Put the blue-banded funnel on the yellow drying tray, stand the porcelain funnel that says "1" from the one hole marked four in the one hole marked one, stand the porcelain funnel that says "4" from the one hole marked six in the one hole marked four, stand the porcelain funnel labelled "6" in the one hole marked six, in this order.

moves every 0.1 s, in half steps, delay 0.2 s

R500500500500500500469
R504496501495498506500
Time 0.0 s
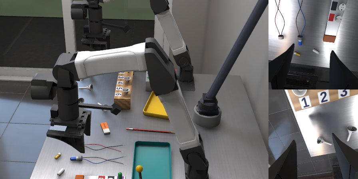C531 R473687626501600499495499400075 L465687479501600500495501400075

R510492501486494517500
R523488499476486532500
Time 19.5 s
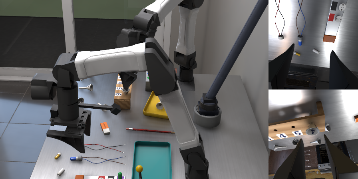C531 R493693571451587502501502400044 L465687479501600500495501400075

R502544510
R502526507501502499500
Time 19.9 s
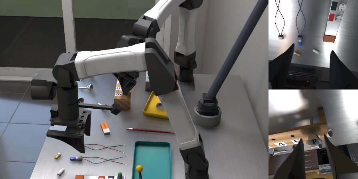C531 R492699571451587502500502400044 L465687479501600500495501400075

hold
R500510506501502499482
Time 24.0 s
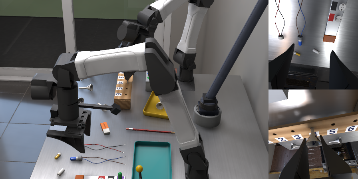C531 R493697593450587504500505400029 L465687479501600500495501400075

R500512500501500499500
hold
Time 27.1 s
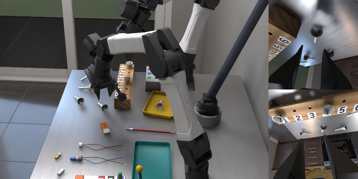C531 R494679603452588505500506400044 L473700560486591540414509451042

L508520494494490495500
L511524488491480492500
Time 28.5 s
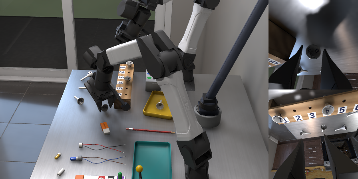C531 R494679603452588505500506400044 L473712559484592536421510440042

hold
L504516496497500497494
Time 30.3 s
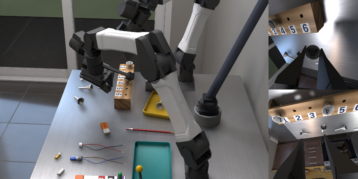C531 R494679603452588505500506400044 L478691562508590542463542417028

L526480519497446439500
L529488519494446437500
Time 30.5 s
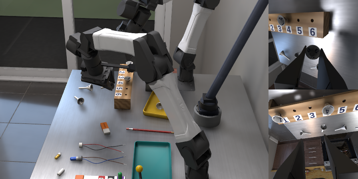C531 R494679603452588505500506400044 L481688563516588544485547413028

L526482519495448438500
L526478516495450441500
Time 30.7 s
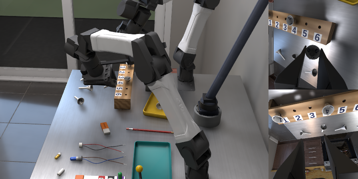C531 R494679603452588505500506400044 L483686565524585547507547412028

L523482516493452441500
L525484518491452439500
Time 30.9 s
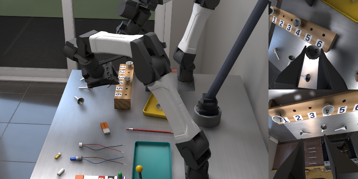C531 R494679603452588505500506400044 L485684567531580551529543414028

L522484518491452439500
L519486515491454442500
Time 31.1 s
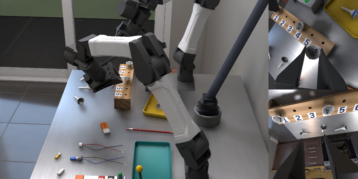C531 R494679603452588505500506400044 L487684568536577553543537418028

L512488511493462449500
L507494507493470458500
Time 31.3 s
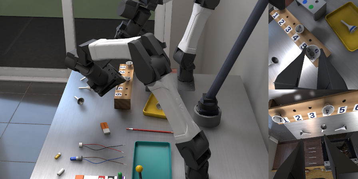C531 R494679603452588505500506400044 L490684570544570556564520426028

L503496503495480470500
L501496501498488482500
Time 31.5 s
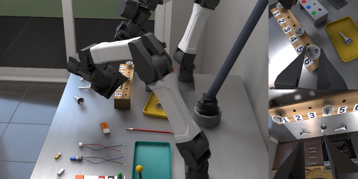C531 R494679603452588505500506400044 L491684571547565560575507434028

L499494501
L497492500503496497500
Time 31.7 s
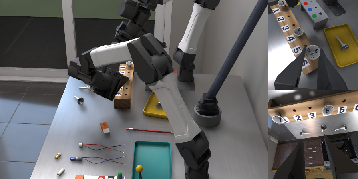C531 R494679603452588505500506400044 L492685571550561561579497439028

hold
hold
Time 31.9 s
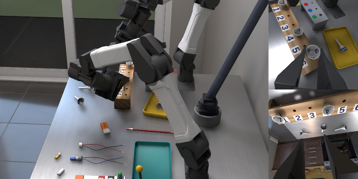C531 R494679603452588505500506400044 L492685572551560562580494440028

L503502497504500498500
L507510496506500497500
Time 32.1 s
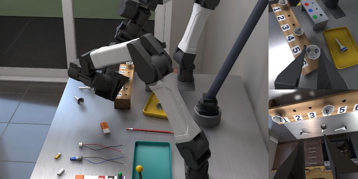C531 R494679603452588505500506400044 L491685572551560562580494441028

R501492501 L507510496
hold
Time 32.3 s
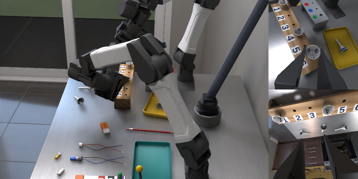C531 R494679603452588505500506400044 L492685572551560562580494440028

L500496497
hold
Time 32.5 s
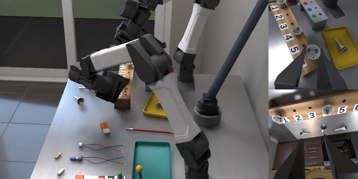C531 R494679603452588505500506400044 L492686571551559562580493440028

hold
L500500500504498498500
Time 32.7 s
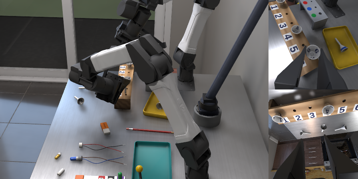C531 R494679603452588505500506400044 L493687571551559562580493440028

L500506500
L500506500
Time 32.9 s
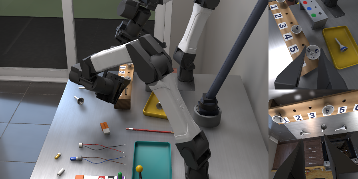C531 R494679603452588505500506400044 L493687571552559562580493440028

hold
L499496499503498497500
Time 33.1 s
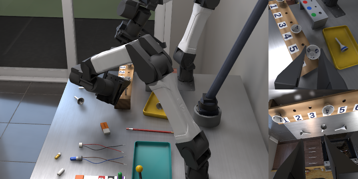C531 R494679603452588505500506400044 L493689571552559563580493440028

hold
L501500499
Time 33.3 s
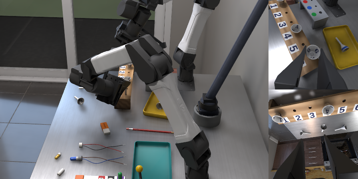C531 R494679603452588505500506400044 L493689571551558563580494441028

L507518501496500499500
L510536504491502497500
L506550503
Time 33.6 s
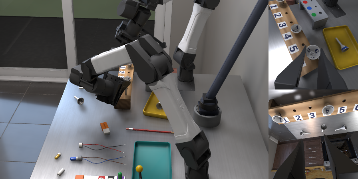C531 R494679603452588505500506400044 L493689571551558563580494440028

L506560500
L506556497
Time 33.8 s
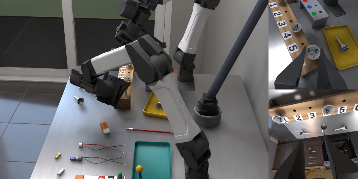C531 R494679603452588505500506400044 L493690571552559562580493440028

L507542498
L507528498
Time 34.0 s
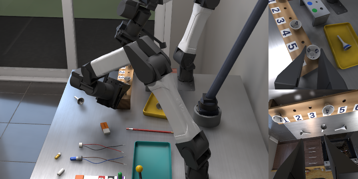C531 R494679603452588505500506400044 L493693572552559562580492440028

L504520498
hold
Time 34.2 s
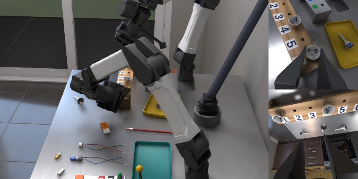C531 R494679603452588505500506400044 L494697572552559561580492440028

hold
L504516498496502499515
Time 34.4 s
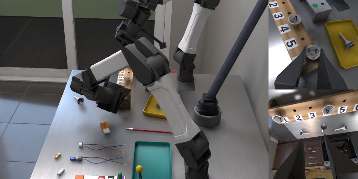C531 R494679603452588505500506400044 L494698572552559561580492440028

hold
hold
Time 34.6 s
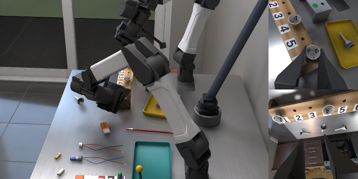C531 R494679603452588505500506400044 L494698572552559561580492440028

hold
hold
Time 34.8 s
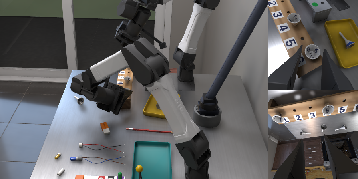C531 R494679603452588505500506400044 L494698571552560561580491440043

hold
L493482496500500503500
L483452489503498506500
L478422477
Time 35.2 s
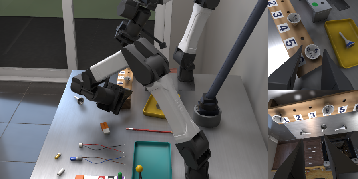C531 R494679603452588505500506400044 L494698571552560561580491440043

L469404463
L466412460502500504500
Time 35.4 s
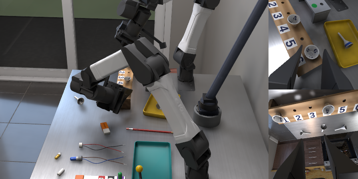C531 R494679603452588505500506400044 L493696570552559561580491440043

L469436463501500501500
L479460475
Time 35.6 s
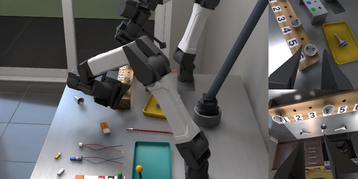C531 R494679603452588505500506400044 L491689567552559561580491441043

hold
hold
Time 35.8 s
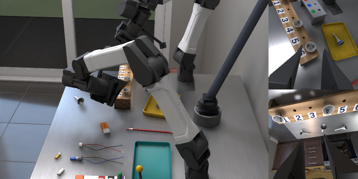C531 R494679603452588505500506400044 L488684564553559561580491441043

hold
hold
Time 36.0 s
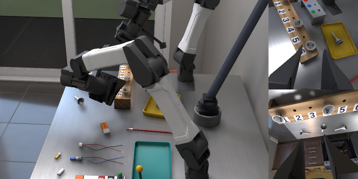C531 R494679603452588505500506400044 L488683563553559561580491440043

hold
hold
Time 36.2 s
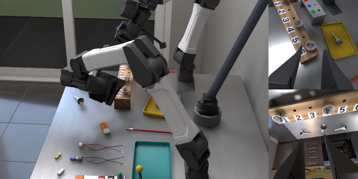C531 R494679603452588505500506400044 L488683563553559561580491441043

hold
hold
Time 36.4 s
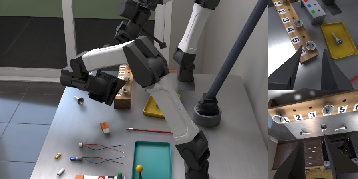C531 R494679603452587505500506400044 L488683563553559561580491441043

hold
hold
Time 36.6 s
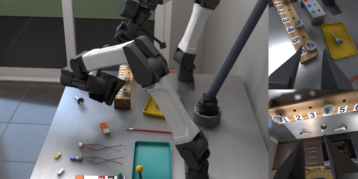C531 R494678603452587505500506400044 L488683563553559561580491441043

hold
